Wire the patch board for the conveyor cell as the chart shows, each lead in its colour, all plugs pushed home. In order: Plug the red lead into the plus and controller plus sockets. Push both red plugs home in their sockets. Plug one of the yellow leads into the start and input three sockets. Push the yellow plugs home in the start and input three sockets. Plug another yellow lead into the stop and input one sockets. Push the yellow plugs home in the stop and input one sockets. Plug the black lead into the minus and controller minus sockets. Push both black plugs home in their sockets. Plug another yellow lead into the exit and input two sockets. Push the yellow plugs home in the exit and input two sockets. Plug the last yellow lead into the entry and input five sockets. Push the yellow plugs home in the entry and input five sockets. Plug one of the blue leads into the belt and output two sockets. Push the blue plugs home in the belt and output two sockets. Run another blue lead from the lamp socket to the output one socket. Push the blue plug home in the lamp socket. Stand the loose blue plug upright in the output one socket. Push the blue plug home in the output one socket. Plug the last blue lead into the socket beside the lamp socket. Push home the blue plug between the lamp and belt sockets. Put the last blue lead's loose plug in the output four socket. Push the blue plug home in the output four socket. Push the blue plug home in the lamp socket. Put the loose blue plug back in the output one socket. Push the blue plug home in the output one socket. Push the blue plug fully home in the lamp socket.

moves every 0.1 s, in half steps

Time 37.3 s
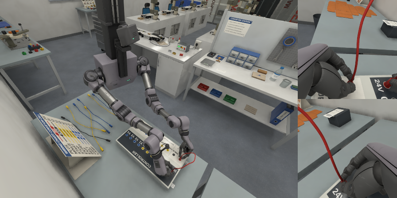C543 R551715320570571505488518402000t516536624i521554625m505544566r488542558l472539553e470688406 L570715342456573447415486551000t516462624i521445625m505456566r488458558l472461553e523691446

R489492502t499490500i501512500m500500506r500499506l500498506 L507492510t499511501i501489501m500501507r500502507
R484480498t500495501m500500504l500499504 L511480512t500506501i501494501r500501505
R473460496i500501500r500499503 L519462521i500499500
R462444497 L526444528l500500501
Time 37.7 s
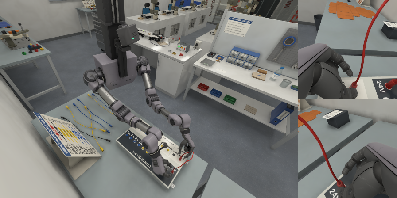C543 R547711320569572505488519403013t515527625i522567625m505544574r489540566l473538559e469690407 L573711345456573448415486551012t515473625i522434626m505457574r489460566l473462559e524692447

R457426497499498506500 L531426535504500495500t500499500
R457418497496496512500 L528418534509500492500
R464418497493492522500 L519420528516500484500
R472428497491490530500 L516430523522500478500
